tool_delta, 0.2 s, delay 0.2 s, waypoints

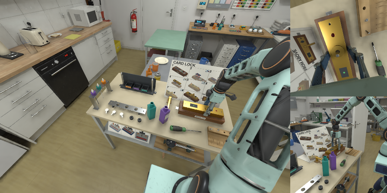R 424 615 453, 0 100 0, -30 0 -95, 71. Base. Camera 681, 0 73 68, 100 0 0

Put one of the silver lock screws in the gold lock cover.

R500500470500500501499 B500500500
